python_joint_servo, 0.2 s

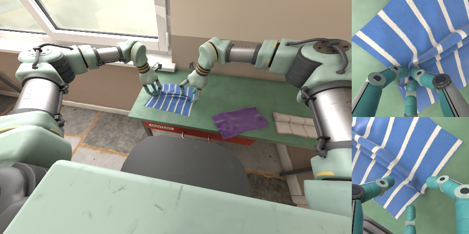R joints 97 13 -108 80 -94 75 -48, 550 17 787, 0 24 -97, -1 -97 -24, 57, tips 0 -37 147, 31 19 146, -31 18 146. L joints 90 41 -100 84 -102 83 -74, 559 210 757, -1 -25 -97, -1 -97 25, 2, tips 0 8 148, 10 -5 147, -8 -3 147. Torso joints 220. Base. Head 10 56. Camera 96 14 1243, 55 10 -83, 17 -98 0
right.servo_j([1.698, 0.229, -1.877, 1.393, -1.649, 1.302, -0.839])
right.gripper.move(0.057)
right.move_thumb(0.000, -0.037, 0.147)
right.move_index(0.031, 0.019, 0.146)
right.move_middle(-0.031, 0.018, 0.146)
left.servo_j([1.565, 0.712, -1.747, 1.468, -1.783, 1.453, -1.297])
left.gripper.move(0.002)
left.move_thumb(0.000, 0.008, 0.148)
left.move_index(0.010, -0.005, 0.147)
left.move_middle(-0.008, -0.003, 0.147)
torso.move(0.220)
base.move(0.000, 0.000, 0.000)
head.move(0.175, 0.978)

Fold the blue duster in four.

right.servo_j([1.707, 0.226, -1.874, 1.392, -1.644, 1.311, -0.841])
right.move_thumb(0.000, -0.037, 0.146)
right.move_index(0.032, 0.018, 0.146)
right.move_middle(-0.031, 0.019, 0.146)
left.servo_j([1.569, 0.706, -1.747, 1.471, -1.783, 1.458, -1.289])
left.gripper.move(0.044)
left.move_thumb(0.000, -0.026, 0.123)
left.move_index(-0.027, 0.016, 0.113)
left.move_middle(0.029, 0.017, 0.111)
